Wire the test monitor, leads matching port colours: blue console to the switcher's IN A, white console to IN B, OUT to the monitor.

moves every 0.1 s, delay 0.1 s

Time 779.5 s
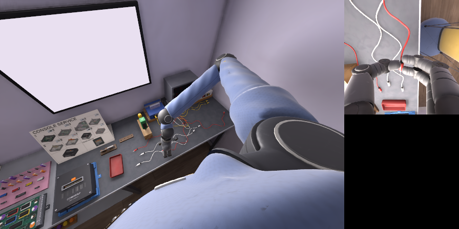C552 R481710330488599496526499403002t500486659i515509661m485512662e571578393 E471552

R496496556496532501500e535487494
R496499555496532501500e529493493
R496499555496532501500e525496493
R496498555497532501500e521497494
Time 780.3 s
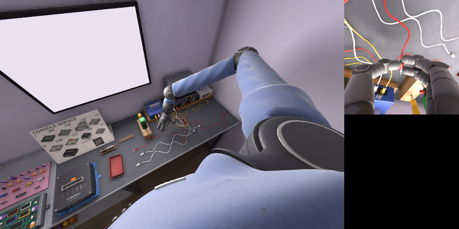C552 R478707378482598497436486424002t500486659i515509661m485512662e590571389 E471552

R496509551499522501500
R496513541500514500500
R496513530500507500500
R497509520501503500500
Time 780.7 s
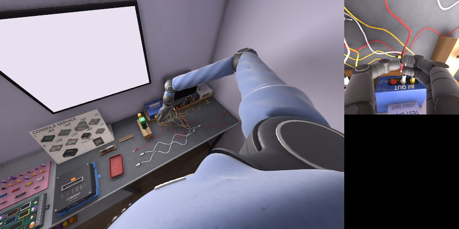C552 R477711401481598499415483451002t500486659i515509661m485512662e588573389 E471552

R499504509
R499501501
R500499498
hold
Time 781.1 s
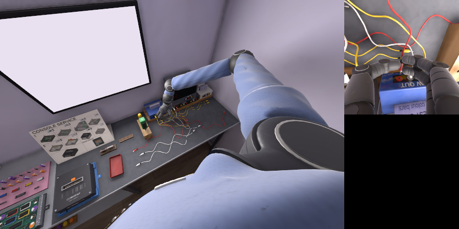C552 R476714407481598500413483453002t500486659i515509661m485512662e586575389 E471552

hold
R499498501501501501500
R498498503501501502500
R498497504501500502500
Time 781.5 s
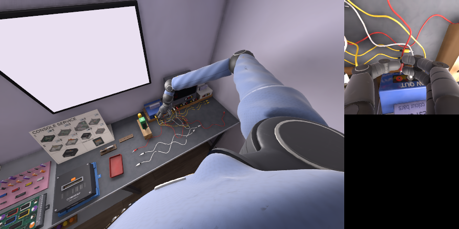C552 R476714408480598501413483453002t500486659i515509661m485512662e587575389 E471552

R498497505502500501500
R498498504
R497500503
R497500504
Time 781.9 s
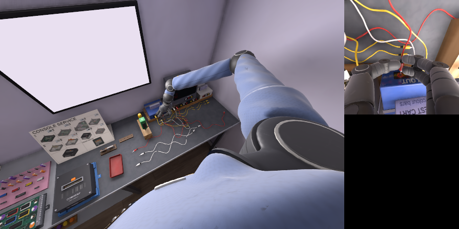C552 R475713410479598503413483453002t500486659i515509661m485512662e587575389 E471552

R497499504
R497498505e495497502
R496497507e494498502
R494497509e494499502
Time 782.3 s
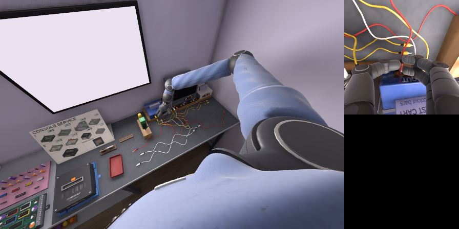C552 R475714412479598503413483453002t500486659i515509661m485512662e586575390 E471552

R494497509
R495497508
hold
hold
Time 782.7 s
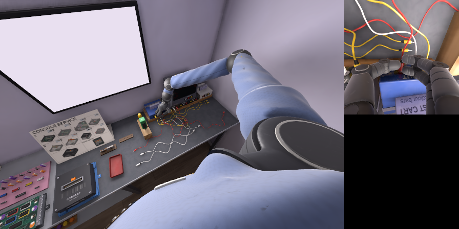C552 R473714414479598503413483453002t500487659i515509661m485512662e584575391 E471552

R500497500
R501497496
R502497495
hold
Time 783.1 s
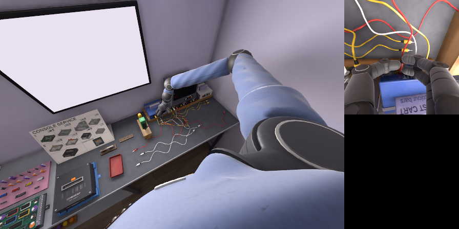C552 R473714414479598503413483453002t500486659i515509661m485512662e585575390 E471552

hold
R501497496501500501500t500517489i500487491m500484490
R500498497t500508494i500496495m500493494
R501498497500500500500t500497498i500506498m500503497
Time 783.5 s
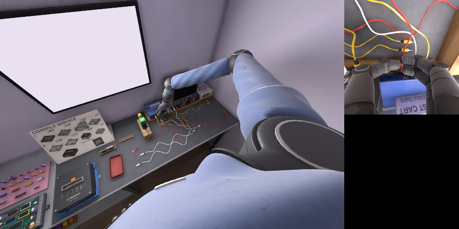C552 R474713413478598504413482454002t500487659i515509661m485512663e586575389 E471552

Rt500493499i500509499m500506498
Rt500492500i500510500m500507498
Rt500495501i500506501
Ri500502500m500502500
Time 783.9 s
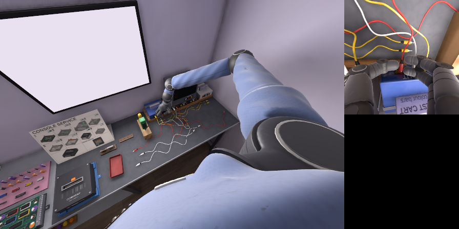C552 R474713413478597504413482454013t500481658i515517660m485517660e586575389 E471552

hold
E498499
E483490
E455474
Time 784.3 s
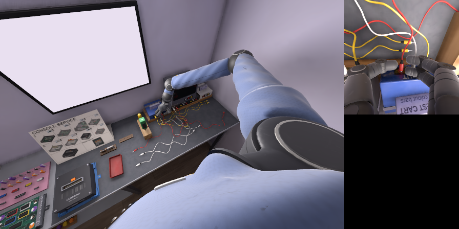C552 R473714413478598503414482453017t500479659i515519660m485519660e585575390 E471551

E420454
E390437
E371425
E365422
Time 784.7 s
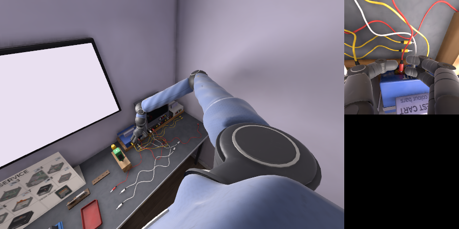C541 R411718392478598496435482426017t500479659i515519660m485519660e525579408 E451540

R500498498 E374427
E398441
R500498499500500499500 E434462
hold
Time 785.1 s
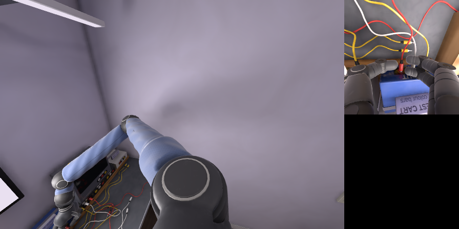C523 R340726326483598485480482404017t500479659i515519660m485519660e430587397 E421523

hold
hold
hold
hold
hold
